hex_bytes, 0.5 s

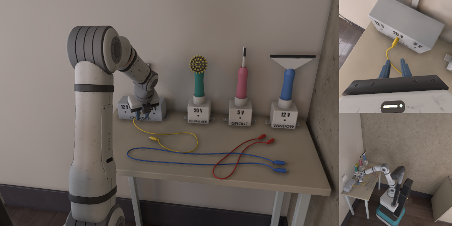R -144 575 999, -18 89 42, 92 0 40, 28. Base. Camera 648, -3 49 87, 100 6 0

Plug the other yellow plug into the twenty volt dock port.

5D986B75CA117FB3D6BFC800800800
